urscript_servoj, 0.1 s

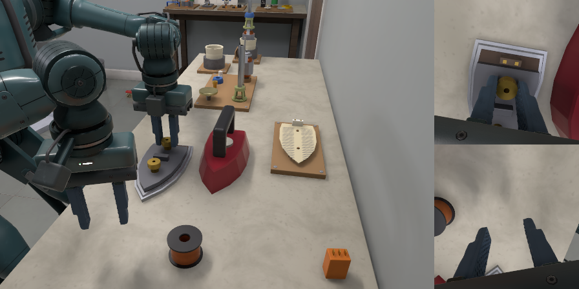R joints 66 54 -59 108 -100 105 116, 441 -267 75, 0 0 -100, -93 -37 0, 42. L joints 75 14 -76 93 -105 101 162, 441 5 45, 1 1 -100, 100 -5 1, 23. Torso joints 265. Base. Camera 663 -576 401, -16 84 -51, 98 19 0
servoj([1.1486, 0.9479, -1.0221, 1.8768, -1.7449, 1.8256, 2.0329]) # right
rq_move(158) # right
servoj([1.3013, 0.2452, -1.3261, 1.6169, -1.8403, 1.7578, 2.8336]) # left
rq_move(201) # left
set_torso([0.265])
set_base([0.000, 0.000, 0.0000])

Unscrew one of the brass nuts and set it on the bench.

servoj([1.2976, 0.2445, -1.3224, 1.6184, -1.8483, 1.7576, 2.8853]) # left
rq_move(255) # left
set_base([0.000, 0.000, -0.0001])
